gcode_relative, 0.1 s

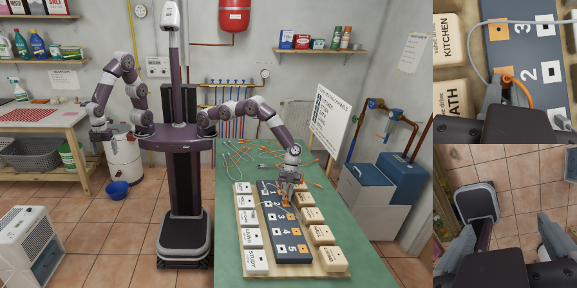R 285 -323 195, 0 0 -100, 0 -100 0, 94. L 478 567 75, 47 -13 -87, -26 -96 0, 15. Base. Camera 1330 242 823, -88 0 -48, -1 100 1

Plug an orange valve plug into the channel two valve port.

G4 P0
